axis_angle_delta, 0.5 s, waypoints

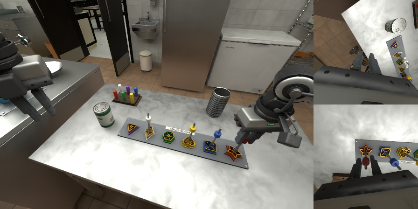R 351 -260 102, 0 0 -100, -6 100 0, 26. L 315 285 233, 0 0 -100, 59 -81 0, 20. Base. Head 3 43. Camera 123 4 452, 73 4 -68, 5 -100 0

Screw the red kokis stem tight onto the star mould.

right position: 0.0 0.0 -0.1; rotation: 0.00 0.00 1.00 63.6
left position: 0.0 0.0 0.0
base: 0.0 0.0 0.0
